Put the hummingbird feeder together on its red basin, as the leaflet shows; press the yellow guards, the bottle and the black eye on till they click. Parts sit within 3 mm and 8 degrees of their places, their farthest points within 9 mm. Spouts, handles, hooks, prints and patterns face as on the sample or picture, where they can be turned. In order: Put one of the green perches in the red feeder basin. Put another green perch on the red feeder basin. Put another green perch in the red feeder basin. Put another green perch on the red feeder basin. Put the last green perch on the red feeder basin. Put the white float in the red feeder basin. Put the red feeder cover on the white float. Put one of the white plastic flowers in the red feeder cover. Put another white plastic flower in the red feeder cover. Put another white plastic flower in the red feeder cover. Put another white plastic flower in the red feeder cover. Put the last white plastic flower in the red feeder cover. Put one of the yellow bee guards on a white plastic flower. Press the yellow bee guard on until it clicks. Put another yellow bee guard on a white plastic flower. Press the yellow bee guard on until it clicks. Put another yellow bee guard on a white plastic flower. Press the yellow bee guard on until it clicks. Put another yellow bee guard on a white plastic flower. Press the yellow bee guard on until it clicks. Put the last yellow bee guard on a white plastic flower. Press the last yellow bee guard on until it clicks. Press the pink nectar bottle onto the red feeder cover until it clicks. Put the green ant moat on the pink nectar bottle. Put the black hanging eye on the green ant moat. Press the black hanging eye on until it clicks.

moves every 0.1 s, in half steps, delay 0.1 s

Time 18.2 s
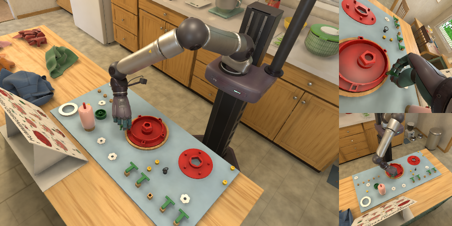C546 R470694414495600498528499404007t516534624i524558625m506555625r490543556l478541551e527587424

R502512501500498500500
R502514501
R502514501
R502514501
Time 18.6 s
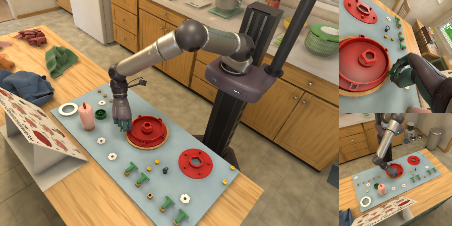C546 R470696414495600498530499405007t516534624i524558625m506555625r490543556l478541551e527589424

R501514502
R501510502
hold
R502500501
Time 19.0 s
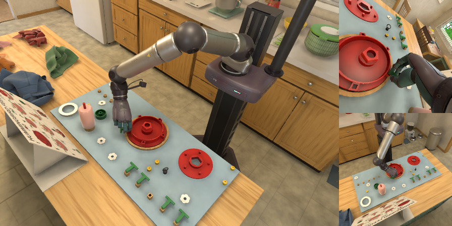C546 R470698414495600498530500405007t516534624i524558625m506555625r490543556l478541551e526591424

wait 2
Rt499509497i499497499m500494497
Rt500502500i500499500m500499500
Rt500498500i500502500m500502500
Rt500497500i500504500m500504500
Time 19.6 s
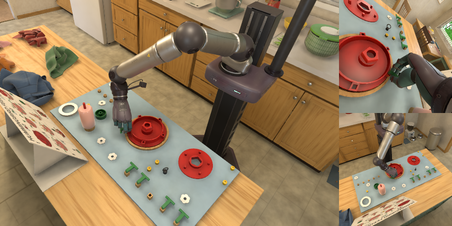C546 R470698414495600498530499405008t516534624i524558625m507556625r490543556l478541551e526591424

Rt500495500i500506500m500509500r500499501l500499501
Rt500495500m500508500r500499502
Rt500498500m500505500r500500505l501498505
Rr500499504l501499504
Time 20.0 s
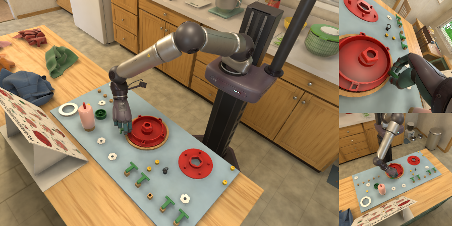C546 R470698414495600498530499405021t515528624i524564625m506565626r490542557l478541552e526591424

R502490501i500501500r500499507l501498504
R502468499l501500504
R510450484500498500500t500498500i500502500m500502500r500499505
R530446450502490501500r500500502l500500503
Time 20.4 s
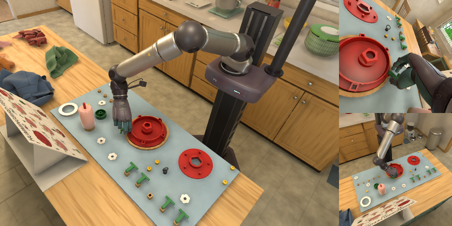C546 R470696414495600498530499405021t515529624i524565625m506565625r490541564l479539557e526590424

R551458416502484499500r500500501
R565476387502480499500l500500501
R572490376502478499500
R573496372501476498500
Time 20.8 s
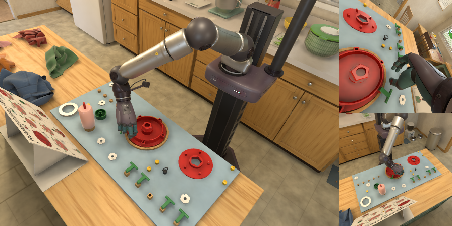C546 R477690400496600499538500407025t515527624i524566625m506567626r490540566l478539560e534584419

R573498372501476498500
R572500374501476498500
R572500374501478498500
R572500374501478498500
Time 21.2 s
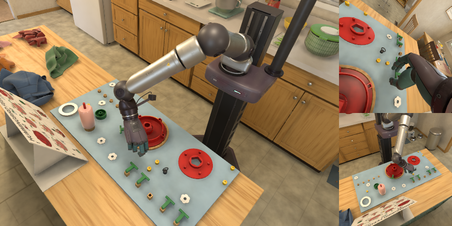C546 R489690379497600499550501413025t515527624i524566625m506567626r490540566l479539560e542585411

R573498372501476498500
R575500373501476498500
R574500375501476498500
R572500374501478498500
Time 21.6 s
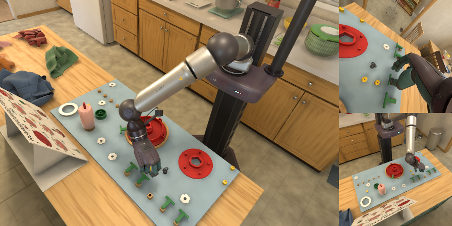C546 R501690358498600500561501421025t515527624i524566625m506567626r490540566l479539560e549588405

R570504378501478498500
R566512383501478498500
R557524403501482498500
R537534437499488498500
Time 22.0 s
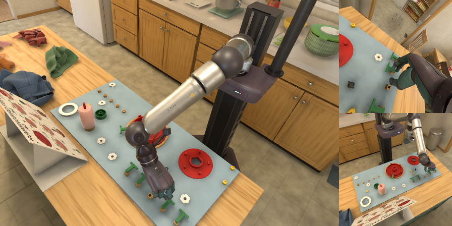C546 R512691338499600501571501429025t515527624i524566625m506567626r490540566l479539560e554596399

R518534470498494499500
R506524493
hold
hold
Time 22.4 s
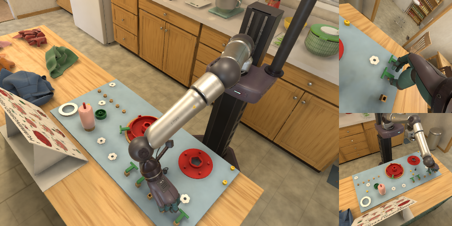C546 R516696332500600500573500432025t515527624i524566625m506567626r490540566l479539560e554604397

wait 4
R499498504
hold
hold
R499496504
hold
hold
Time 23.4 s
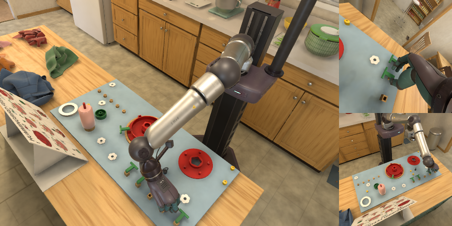C546 R516697332500600500573500432025t515527624i524566625m506567626r490540566l479539560e554604397

hold
R499512504
R498524506
R498532506
R498528506
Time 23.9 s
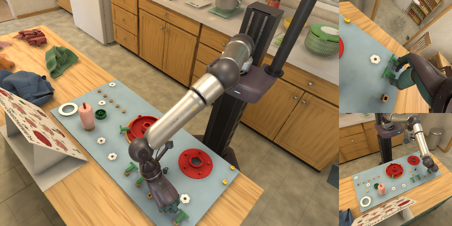C546 R516699332500600500573500432025t515527624i524566625m506567626r490540566l479539560e554605397

R499516504
hold
hold
Rt500504500i500495500m500494500
